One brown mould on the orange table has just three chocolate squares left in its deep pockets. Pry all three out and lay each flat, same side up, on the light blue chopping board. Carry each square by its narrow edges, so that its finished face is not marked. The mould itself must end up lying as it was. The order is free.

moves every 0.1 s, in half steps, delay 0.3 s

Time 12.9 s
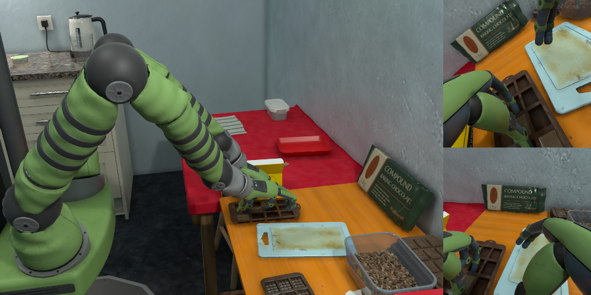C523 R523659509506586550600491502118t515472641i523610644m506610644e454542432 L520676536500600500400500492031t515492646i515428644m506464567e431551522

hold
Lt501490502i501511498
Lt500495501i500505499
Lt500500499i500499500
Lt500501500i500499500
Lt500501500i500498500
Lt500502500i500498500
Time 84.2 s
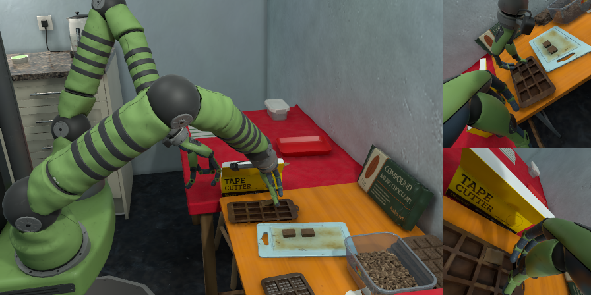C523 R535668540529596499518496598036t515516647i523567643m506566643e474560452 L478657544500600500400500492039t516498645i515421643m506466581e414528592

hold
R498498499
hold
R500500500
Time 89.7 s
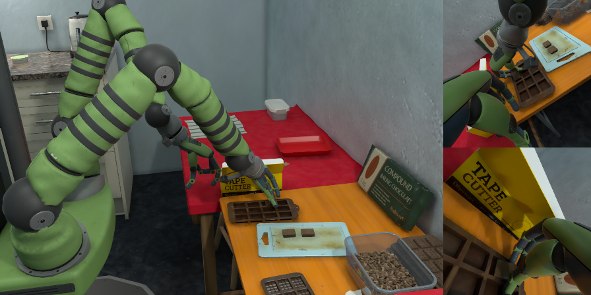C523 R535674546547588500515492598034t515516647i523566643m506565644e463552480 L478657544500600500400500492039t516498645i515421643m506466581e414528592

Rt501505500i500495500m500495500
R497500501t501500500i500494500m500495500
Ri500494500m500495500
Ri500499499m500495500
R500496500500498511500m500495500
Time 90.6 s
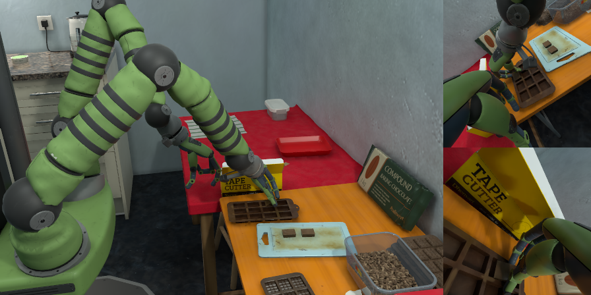C523 R535674546545589500515492599023t515519647i523561644m506554644e464552479 L478657544500600500400500492039t516498645i515421643m506466581e414528592

R524478473501502522500t500502500m500500499
R547486442502504520500t500506500i499497499m500500499
R568494418501506518500i499496499
R578498405502506516500m500499500
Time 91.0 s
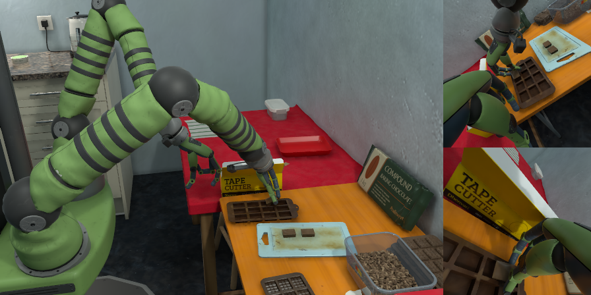C523 R536671546531595499516496599020t515519647i523561643m506547644e475561457 L478657544500600500400500492039t516498645i515421643m506466581e414528592

R578500405501506513500t500503500i500497500m500498500
R578500405501506513500i501501501m500499501
R577498407500506515500t500505499i501498501m500498500
R578498405500508515500i500497501
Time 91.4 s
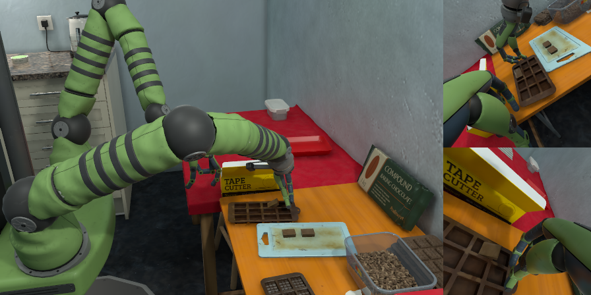C523 R547670533519598498519498598013t515525647i523558643m506547643e482576439 L478657544500600500400500492039t516498645i515421643m506466581e414528592

R573506410500506511500t500505499i500496500m500499500
R564520421499504506500t499505499i500495500
R545528441t499505499i500495500
R523522471i500495500
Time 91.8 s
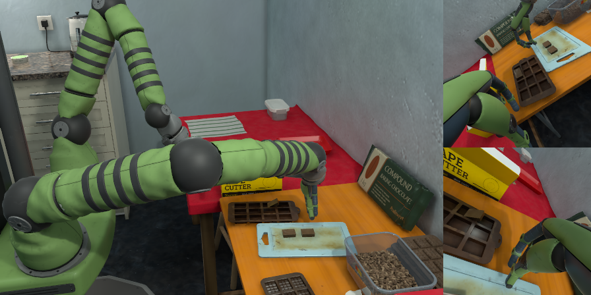C523 R561670515510600498523500597005t516531646i523555644m506545643e485588430 L478657544500600500400500492039t516498645i515421643m506466581e414528592

R506514492i500495500
R500508500t500501500i500499500
Rt500505500i499498499m500498499
hold
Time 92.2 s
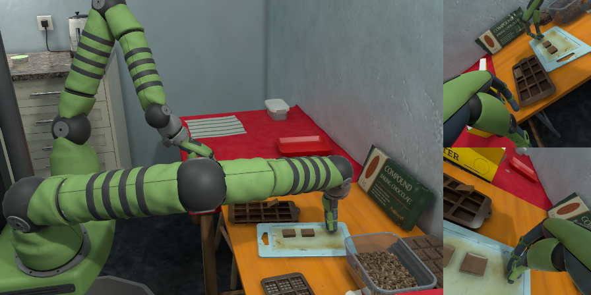C523 R570674503506600498525501597000t515537645i523550644m506545644e486596429 L478657544500600500400500492039t516498645i515421643m506466581e414528592

Rt500506500i499497499m500497499
hold
Rt500505499
hold
R493488506t500503500i500500499m500500499
R486470513t500493501i500507500m500509500
R471462533501500494500t500482501i502515500m500511499
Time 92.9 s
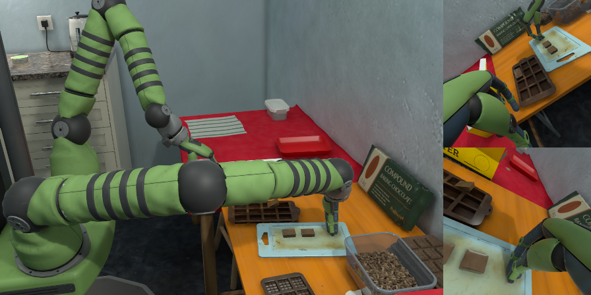C523 R571675503507600497525501597000t515537645i523548644m506545644e487597429 L478657544500600500400500492039t516498645i515421643m506466581e414528592

R450472555500498485500t500479501i500516500m500516500
R433486571499498478500m500514500
R426492577498498473500
R426492577498500473500
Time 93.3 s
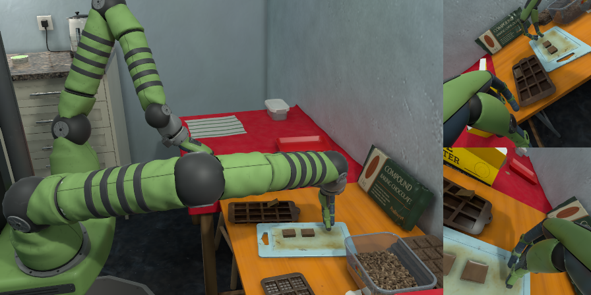C523 R568671507509600498525500597017t515525647i524559644m506555643e486593428 L478657544500600500400500492039t516498645i515421643m506466581e414528592

R428494578500500474500
R433494569499500476500
R445496557500498480500
R455496544500498485500
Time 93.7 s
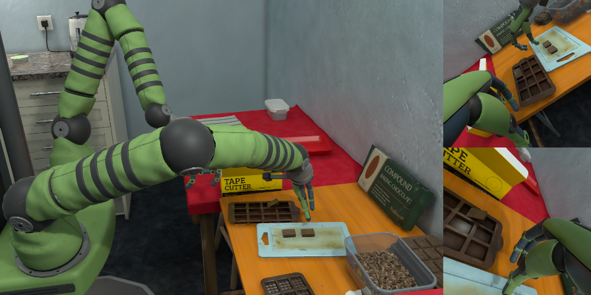C523 R555669521525597497524497597036t515515647i523566644m506566643e481577432 L478657544500600500400500492039t516498645i515421643m506466581e414528592

R461498540499498487500
R461496540499500487500
R457492545500500485500
R456494547498500484500e444458615
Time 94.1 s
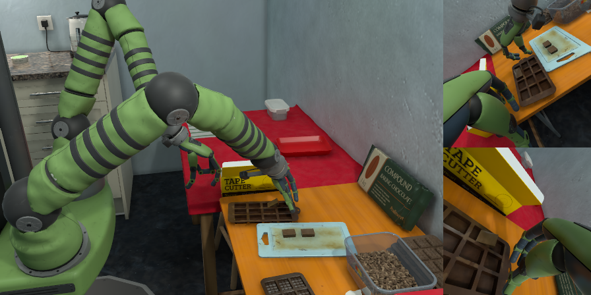C523 R546669531537593497523494597036t515515647i523566644m506567643e474560449 L478657544500600500400500492039t516498645i515421643m506466581e414528592

R460496544498500484500e454474593
R473506532e472492564
R486514522e489504545
R494520513e503512529
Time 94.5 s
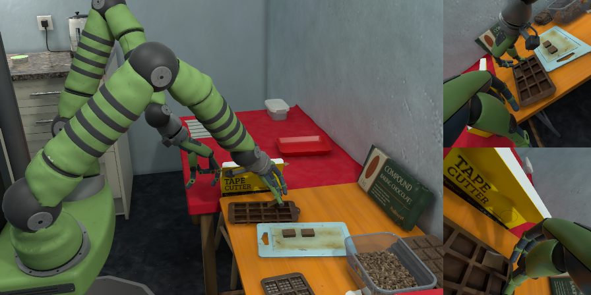C523 R539668540546589497522492597036t515515647i523566644m506567643e463549472 L478657544500600500400500492039t516498645i515421643m506466581e414528592

R496524505e507514518
R498522499e508514512
R498516499e508512508
hold
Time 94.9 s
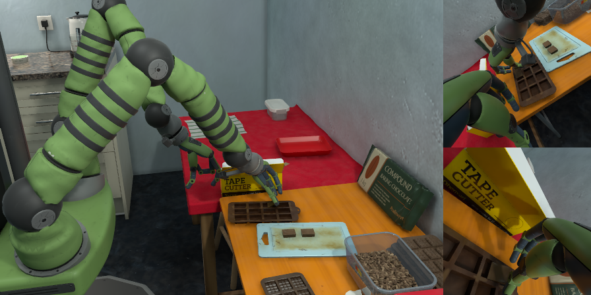C523 R536671544548588497522492597036t515515647i523566644m506567643e460549481 L478657544500600500400500492039t516498645i515421643m506466581e414528592

hold
hold
hold
Rt500504500i500495500m500495500
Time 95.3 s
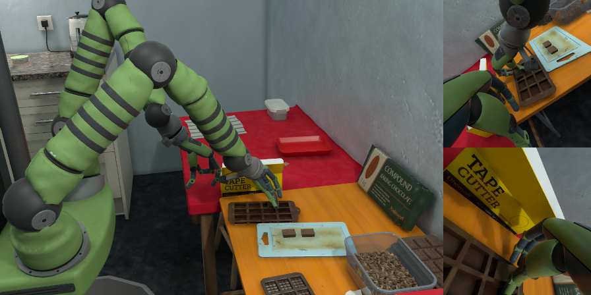C523 R536674544548587497522492597036t515515647i523566644m506567643e461551483 L478657544500600500400500492039t516498645i515421643m506466581e414528592

hold
Rt500504500i500495500m500495500
Rt500504500i500495500m500495500
Rt500499500i500495500m500495500
Ri500501500m500495500
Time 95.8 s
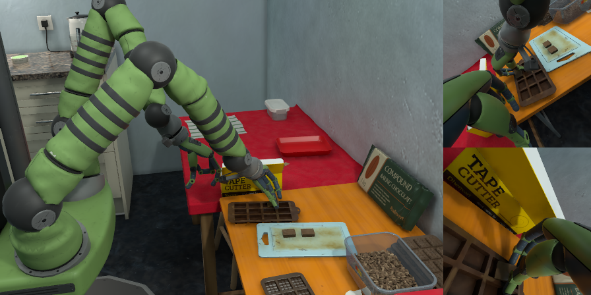C523 R536674544548587497522492597029t514518647i523561644m506562643e461551483 L478657544500600500400500492039t516498645i515421643m506466581e414528592

Rm500495500
Rm500495500
Rm500495500
Rm500495500
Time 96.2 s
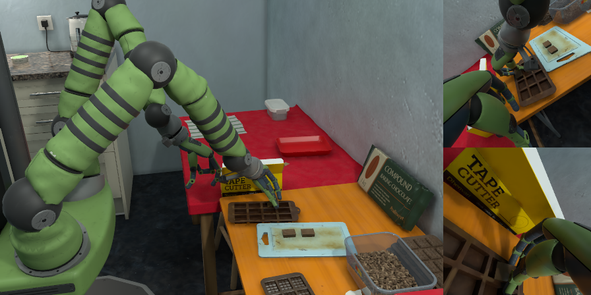C523 R536674544548587497522492597026t514517647i523560644m506556644e461551483 L478657544500600500400500492039t516498645i515421643m506466581e414528592

Rm500495500
Rm500495500
Rt501502500i500498499m500500499
Rt501504500i500497499m500501499
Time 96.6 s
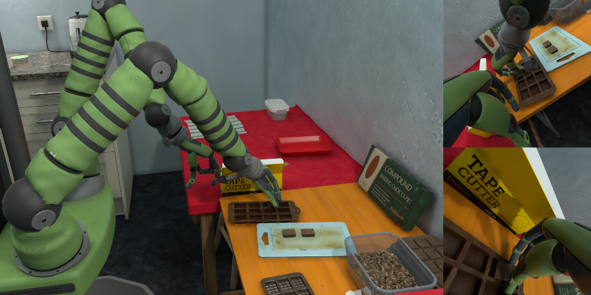C523 R536674544548587497522492597023t514517647i523561644m506549644e461551483 L478657544500600500400500492039t516498645i515421643m506466581e414528592

hold
hold
Ri499497499m500499500
Rt500503500
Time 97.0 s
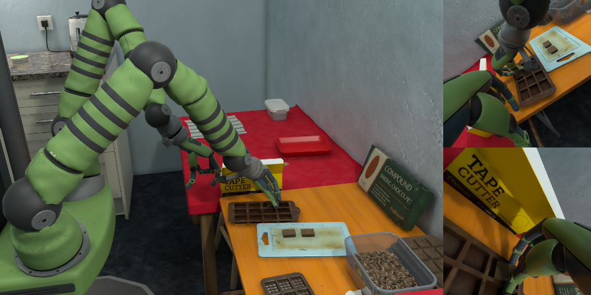C523 R536674544548587497522492597021t515518647i523560643m506548643e461551483 L478657544500600500400500492039t516498645i515421643m506466581e414528592

R500494500499500506500
R504488500500500515500
R506482501501500524500
R509476499503500529500
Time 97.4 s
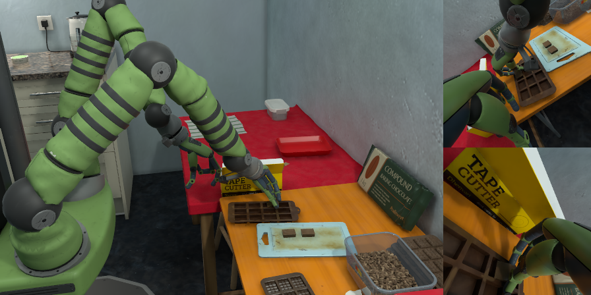C523 R536674544548588497522492597020t514519647i523560643m506547643e461551483 L478657544500600500400500492039t516498645i515421643m506466581e414528592

R511472496503500529500
R509476493502500520500
hold
Rt501503500i500496499
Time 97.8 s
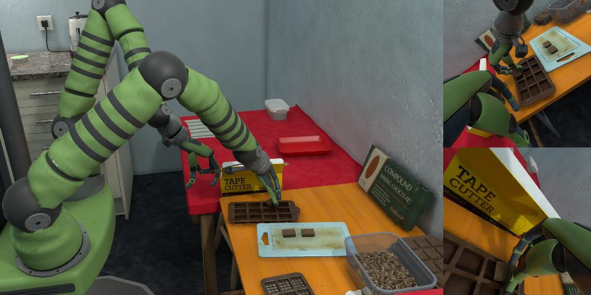C523 R536671544534594497523495597019t514519647i523560643m506547643e468554470 L478657544500600500400500492039t516498645i515421643m506466581e414528592

hold
hold
R527500468501502507500e521530457
R554498434501502513500e537560414
